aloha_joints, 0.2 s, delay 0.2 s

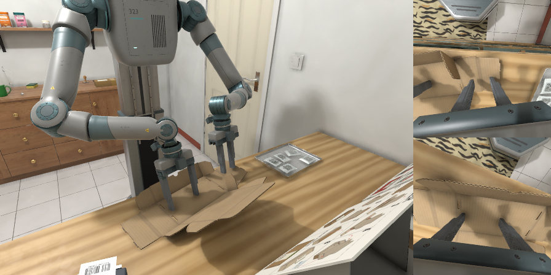R joints 39 26 -72 97 31 -77 55, 559 -92 18, 30 6 -95, -19 98 0, 99. L joints 28 26 -56 106 25 -94 68, 516 136 44, 24 4 -97, -19 98 -1, 45. Torso joints 903. Base. Camera 1107 -373 567, -74 50 -45, 55 83 2
[0.489, 0.450, -0.977, 1.854, 0.441, -1.644, 1.186, 0.35, 0.681, 0.454, -1.258, 1.688, 0.537, -1.345, 0.967, 0.78, 0.903, 0.000, 0.000, 0.000]

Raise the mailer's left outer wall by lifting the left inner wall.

[0.505, 0.483, -0.919, 1.841, 0.587, -1.656, 1.132, 0.35, 0.673, 0.449, -1.265, 1.662, 0.525, -1.325, 0.963, 0.78, 0.902, 0.000, 0.000, 0.000]
